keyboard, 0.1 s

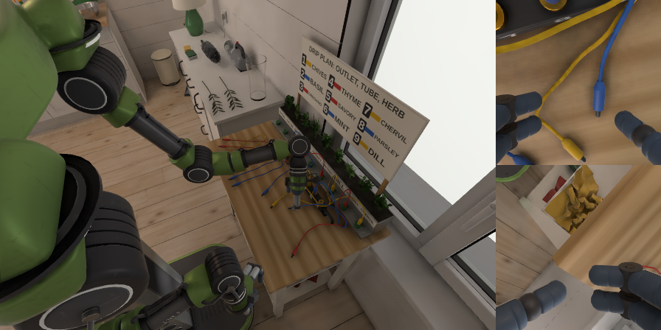R -42 767 176, 33 87 37, 20 -45 87, 18, tips 0 -18 129, 12 17 130, -12 17 131. L 103 809 490, -7 100 0, 2 0 -100, 63, tips 0 41 141, 12 -39 142, -12 -39 142. Base. Camera 1608, -7 77 64, 100 9 0

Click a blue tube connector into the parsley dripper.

L> r3 s1 x21 thumb 0 -2 0 index 0 2 0 middle 0 2 0
